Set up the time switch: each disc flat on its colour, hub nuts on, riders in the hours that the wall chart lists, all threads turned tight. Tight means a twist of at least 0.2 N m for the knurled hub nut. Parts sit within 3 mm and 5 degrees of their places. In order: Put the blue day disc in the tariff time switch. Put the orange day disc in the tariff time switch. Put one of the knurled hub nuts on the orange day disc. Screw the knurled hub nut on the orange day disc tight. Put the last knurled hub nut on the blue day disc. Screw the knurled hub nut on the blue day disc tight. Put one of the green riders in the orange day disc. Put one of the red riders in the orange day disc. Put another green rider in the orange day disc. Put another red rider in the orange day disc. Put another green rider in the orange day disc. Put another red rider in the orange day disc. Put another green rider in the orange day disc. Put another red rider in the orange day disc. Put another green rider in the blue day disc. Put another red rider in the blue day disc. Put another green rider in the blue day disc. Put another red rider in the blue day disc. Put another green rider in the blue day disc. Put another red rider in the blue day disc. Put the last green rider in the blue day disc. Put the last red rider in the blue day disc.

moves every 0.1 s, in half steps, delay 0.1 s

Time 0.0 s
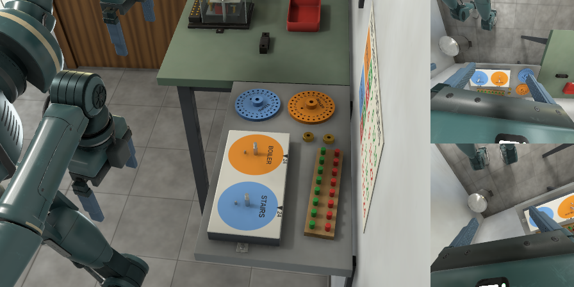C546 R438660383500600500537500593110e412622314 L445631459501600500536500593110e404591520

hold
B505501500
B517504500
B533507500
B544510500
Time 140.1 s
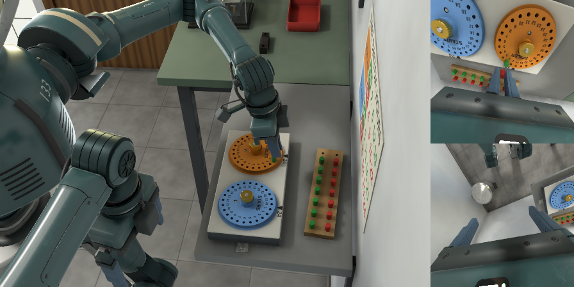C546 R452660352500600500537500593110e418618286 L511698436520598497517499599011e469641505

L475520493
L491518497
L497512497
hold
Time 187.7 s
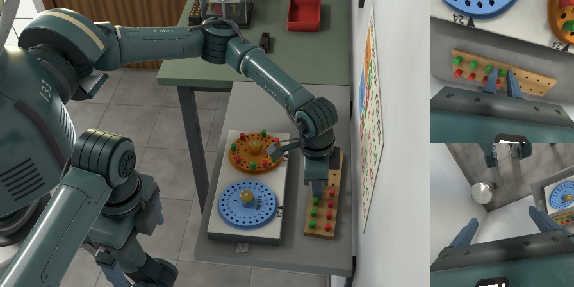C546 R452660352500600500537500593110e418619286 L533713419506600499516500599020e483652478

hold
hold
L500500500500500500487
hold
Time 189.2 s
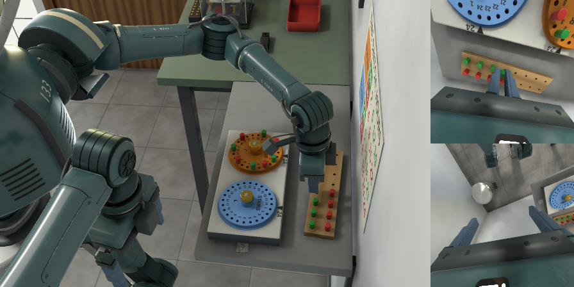C546 R452660352500600500537500593110e418619286 L529706417506600499516500599011e483650479

L414468449
L408474447
L410482448
L420492451
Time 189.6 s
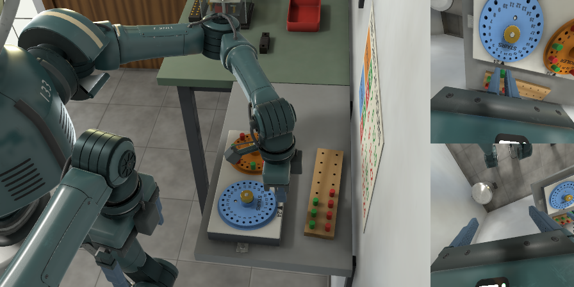C546 R452660352500600500537500593110e418619286 L510700406507600499516500599011e484649478

L430500459
L450510472
L472518484
L488518492
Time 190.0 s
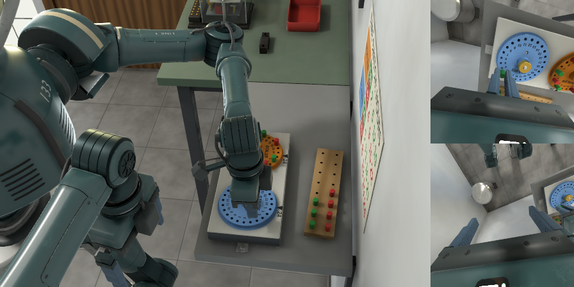C546 R452660352500600500537500593110e418619286 L497700398506600499516500599011e485651473

L495512496
L500506500
hold
hold
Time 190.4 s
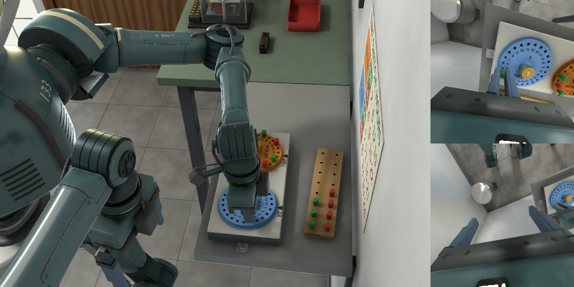C546 R452660352500600500537500593110e418619286 L496703397506600499516500599011e485652472

L500500500
hold
L500502500
L500506500
L500510500
L500510500
L500510500
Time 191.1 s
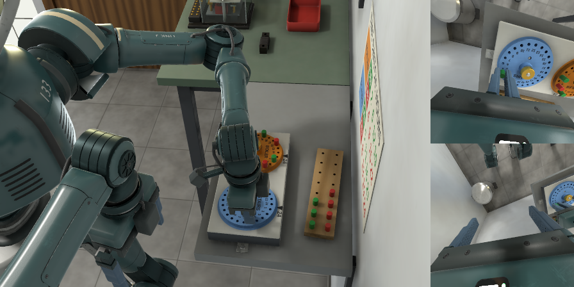C546 R452660352500600500537500593110e418619286 L496704397506600499516500599011e485653472

L500512500
L500512500
L500510500
hold
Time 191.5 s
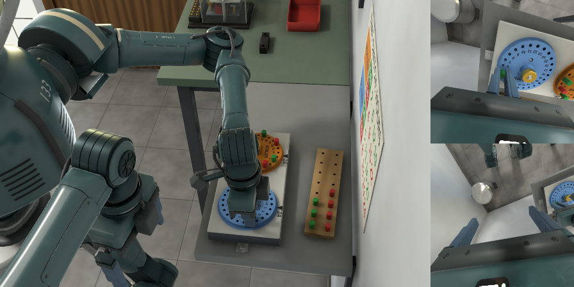C546 R452660352500600500537500593110e418619286 L496706397506600499516500599011e485654472

hold
L500502500500500500510
L500502500500500500506
hold
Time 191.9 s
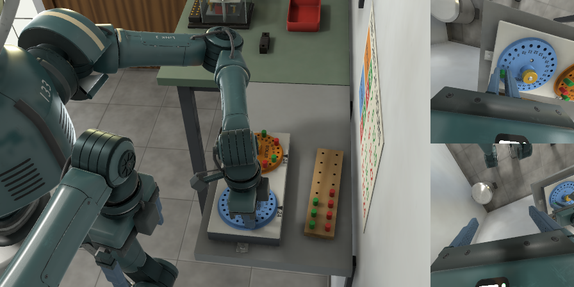C546 R452660352500600500537500593110e418619286 L496707397506600499516500599016e485654472

hold
L500494500
L500480500
L506462502500500500503
L516448508
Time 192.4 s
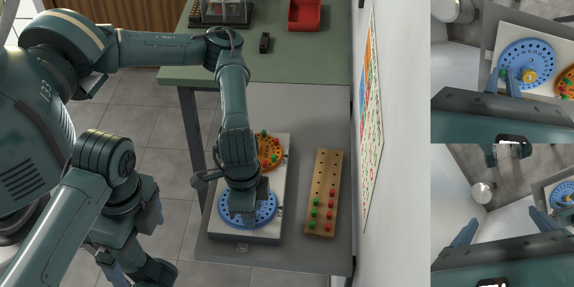C546 R452660352500600500537500593110e418619286 L496705397506600499516500599017e485653472

L537446517
L560456527
L577468533
L585482536
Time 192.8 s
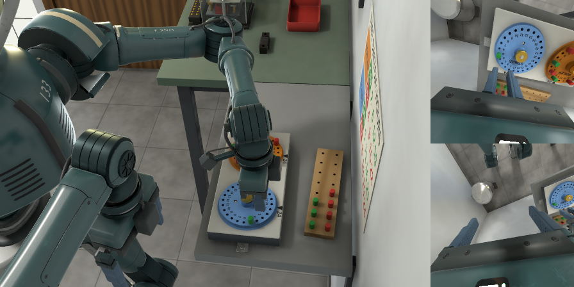C546 R452660352500600500537500593110e418619286 L506693402506600499516500599020e486646475

L586496538
L586506538
L584518538
L581530534
